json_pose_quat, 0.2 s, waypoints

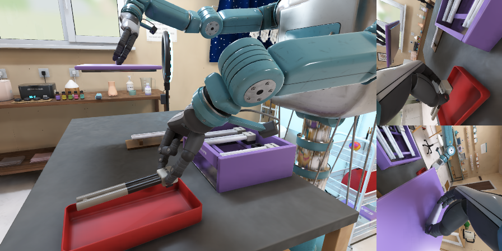R 702 -145 1106, 48 -1 -88, 2 100 -1, 64, tips 16 8 125, 21 86 125, 4 87 125. L 664 207 907, 49 4 -87, -8 100 0, 16, tips 15 -24 124, 15 -66 125, 6 -45 63. Base. Camera 752 540 1100, -35 -89 -30, -93 37 0
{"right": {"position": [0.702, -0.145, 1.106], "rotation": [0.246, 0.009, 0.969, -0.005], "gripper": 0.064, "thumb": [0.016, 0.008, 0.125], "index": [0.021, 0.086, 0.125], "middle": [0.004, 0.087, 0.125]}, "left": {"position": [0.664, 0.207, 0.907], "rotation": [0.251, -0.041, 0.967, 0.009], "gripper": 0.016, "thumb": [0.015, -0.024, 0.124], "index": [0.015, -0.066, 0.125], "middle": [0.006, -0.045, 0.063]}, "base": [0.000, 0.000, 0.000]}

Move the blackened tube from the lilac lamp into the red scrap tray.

{"right": {"position": [0.702, -0.145, 1.107], "gripper": 0.049, "thumb": [0.017, 0.042, 0.118], "index": [0.021, 0.062, 0.122], "middle": [0.004, 0.075, 0.123]}, "left": {"position": [0.663, 0.207, 0.907], "rotation": [0.252, -0.041, 0.967, 0.010], "gripper": 0.001, "thumb": [0.016, -0.038, 0.121], "index": [0.017, -0.054, 0.121]}}
